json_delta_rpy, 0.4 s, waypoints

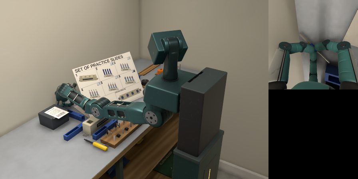R 811 -71 3, 36 -21 -91, -77 48 -42, 3, tips 0 -6 133, 11 6 137, -10 6 137. Base. Camera -495 912 922, 54 -70 -46, -80 -60 -2

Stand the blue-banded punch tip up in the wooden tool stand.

{"arm": {"position": {"x": 0.0, "y": 0.0, "z": 6.5}, "rotation": {"roll": -0.3, "pitch": 0.0, "yaw": -0.2}, "grip": 0.00, "thumb": {"thumb_x": 0.0, "thumb_y": 1.2, "thumb_z": -0.3}, "index": {"index_x": -8.6, "index_y": -4.8, "index_z": -5.9}, "middle": {"middle_x": 8.4, "middle_y": -4.7, "middle_z": -5.9}}, "base": {"forward": -0.1, "left": 0.0, "turn_left": 0.0}}
